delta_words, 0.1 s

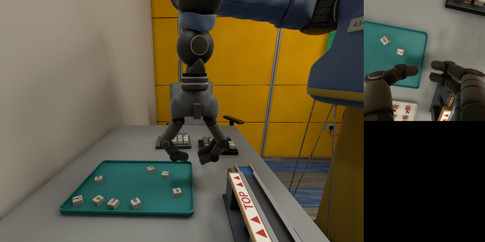R 28 219 385, 0 100 1, 100 0 7, 24, tips 0 -24 158, 15 23 160, -15 22 160. Base. Camera 286, 0 29 96, 100 1 0

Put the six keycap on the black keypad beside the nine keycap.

R left 26 down 19 near 40 ccw 3 open 1t500500500i500500500m500500500 B500500500
